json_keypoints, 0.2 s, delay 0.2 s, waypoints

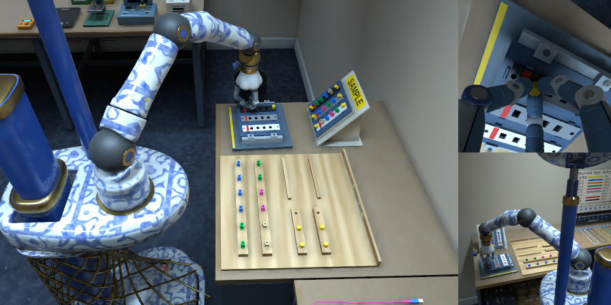R 424 436 69, 1 0 -100, 100 1 1, 8, tips 0 -11 146, 11 6 146, -10 6 146. Base. Camera 349 -694 962, 0 70 -71, 100 -1 -1
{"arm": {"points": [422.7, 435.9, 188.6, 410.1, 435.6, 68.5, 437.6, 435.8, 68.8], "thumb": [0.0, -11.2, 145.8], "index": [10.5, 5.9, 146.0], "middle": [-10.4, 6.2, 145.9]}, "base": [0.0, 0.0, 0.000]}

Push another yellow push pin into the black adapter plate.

{"arm": {"points": [423.1, 436.5, 196.8, 414.2, 435.8, 76.7, 434.2, 436.0, 76.9], "thumb": [0.0, -3.7, 142.2], "index": [1.3, 0.7, 141.1], "middle": [0.0, 0.1, 140.0]}, "base": [-0.2, 0.3, 0.000]}
